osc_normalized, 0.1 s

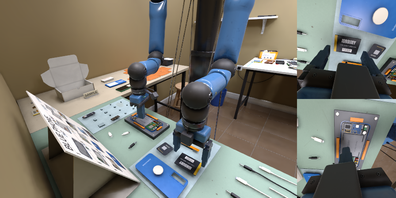R 453 -15 859, 0 0 -100, -96 -28 0, 0. L 498 278 852, -1 0 -100, 7 -100 0, 90. Base. Camera 834 442 1252, -61 -64 -46, -70 71 -6

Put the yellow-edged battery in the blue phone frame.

[-0.003, -0.159, 0.028, 0.003, 0.001, 0.200, 1.00, 0.006, -0.001, 0.002, 0.000, 0.000, 0.000, -0.92, 0.000, 0.000, 0.000]
